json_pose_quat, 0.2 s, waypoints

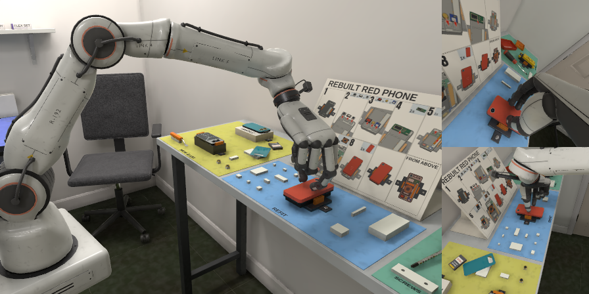R 601 -384 62, -3 1 -100, -18 -98 0, 24, tips 21 44 177, 34 89 178, 9 89 178, -14 57 94, -30 55 85. Camera -74 -772 433, 64 68 -35, 72 -69 -2
{"arm": {"position": [0.601, -0.384, 0.062], "rotation": [0.003, -0.996, 0.089, 0.013], "gripper": 0.024, "thumb": [0.021, 0.044, 0.177], "index": [0.034, 0.089, 0.178], "middle": [0.009, 0.089, 0.178], "ring": [-0.014, 0.057, 0.094], "little": [-0.030, 0.055, 0.085]}}

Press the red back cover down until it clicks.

{"arm": {"position": [0.601, -0.384, 0.060], "thumb": [0.022, 0.044, 0.176], "index": [0.034, 0.090, 0.178], "ring": [-0.014, 0.057, 0.093], "little": [-0.030, 0.055, 0.084]}}
